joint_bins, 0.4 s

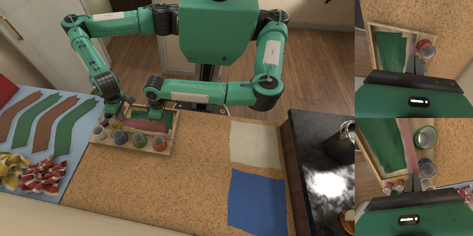R joints 95 73 -100 118 85 -81 -44, 507 -379 154, 10 0 -100, 100 1 10, 2. L joints 90 -7 -94 84 -96 86 2, 504 -191 154, 10 0 -99, 99 1 10, 2. Torso joints 628. Base. Camera 872 -23 817, -51 -12 -85, -18 98 -3

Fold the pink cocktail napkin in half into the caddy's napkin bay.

116 145 124 151 84 160 144 12 131 125 111 148 95 121 159 2 128 128 128 128
